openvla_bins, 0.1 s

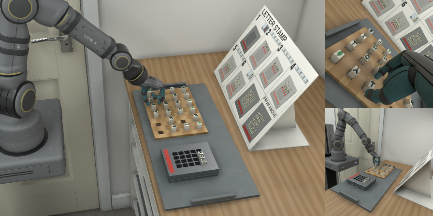R -28 -19 1404, -3 78 63, 98 -11 18, 13, tips 13 21 105, 13 58 105, 5 36 62. Base. Camera 913, 3 -78 -63

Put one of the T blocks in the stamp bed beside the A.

128 128 129 128 128 128 23 128 129 128 128 127 128 128 128 128 128 128 128
